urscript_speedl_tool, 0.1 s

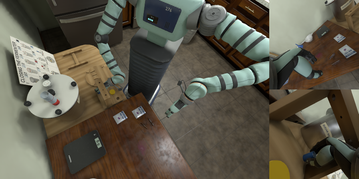R -212 866 397, -54 84 -3, -70 -48 -53, 16, tips 13 22 104, 18 52 105, 3 51 105. L 245 646 188, 0 100 0, 71 0 71, 32, tips 13 -17 104, 17 -61 105, 3 -62 105. Base. Camera 868, 7 90 44, 100 -7 0

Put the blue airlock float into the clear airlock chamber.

speedl(in_tool([-0.005, -0.004, -0.028, 0.00, 0.00, 0.00]), a=5) # right
rq_move(251) # right
set_thumb([-0.009, 0.012, 0.007]) # right
set_index([-0.004, -0.011, 0.002]) # right
set_middle([-0.001, -0.021, 0.005]) # right
speedl(in_tool([0.000, 0.000, 0.000, 0.00, 0.00, 0.00]), a=5) # left
rq_move(151) # left
set_thumb([0.000, 0.000, 0.000]) # left
set_index([0.000, 0.000, 0.000]) # left
set_middle([0.000, 0.000, 0.000]) # left
set_base([0.000, 0.000, 0.00])
